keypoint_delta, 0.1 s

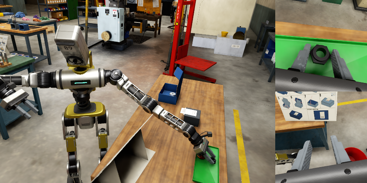R -472 550 779, 75 64 -17, -23 0 -97, 40. L 468 864 836, 68 64 -36, -47 0 -88, 43. Base. Camera 887, 2 47 88, 100 -4 0

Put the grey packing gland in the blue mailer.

R500500500 L500494500505500509495500491 B500500500
